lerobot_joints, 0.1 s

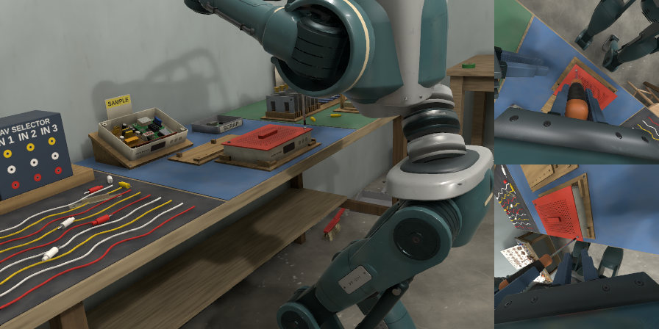R joints 85 80 -84 125 -52 71 -144, 316 -197 149, -16 66 -74, -1 -75 -66, 19. L joints 113 -4 -87 97 -67 89 -55, 293 -111 210, -1 0 -100, -41 91 0, 29. Torso joints 291. Base. Camera -387 975 376, 61 -73 -31, -79 -61 -8
{"right_j1.pos": 84.9, "right_j2.pos": 80.3, "right_j3.pos": -83.7, "right_j4.pos": 125.2, "right_j5.pos": -52.3, "right_j6.pos": 70.6, "right_j7.pos": -144.2, "right_grip.pos": 17, "left_j1.pos": 112.6, "left_j2.pos": -4.0, "left_j3.pos": -87.0, "left_j4.pos": 96.7, "left_j5.pos": -67.1, "left_j6.pos": 88.5, "left_j7.pos": -54.6, "left_grip.pos": 26, "t1.pos": 291.1, "forward.pos": 0.0, "left.pos": 0.0, "turn_left.pos": 0.0}

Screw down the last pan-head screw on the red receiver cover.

{"right_j1.pos": 84.9, "right_j2.pos": 80.3, "right_j3.pos": -83.7, "right_j4.pos": 125.2, "right_j5.pos": -52.3, "right_j6.pos": 70.6, "right_j7.pos": -144.2, "right_grip.pos": 17, "left_j1.pos": 115.7, "left_j2.pos": -4.3, "left_j3.pos": -89.7, "left_j4.pos": 96.1, "left_j5.pos": -64.1, "left_j6.pos": 85.9, "left_j7.pos": -26.8, "left_grip.pos": 0, "t1.pos": 291.1, "forward.pos": 0.0, "left.pos": 0.2, "turn_left.pos": 0.0}
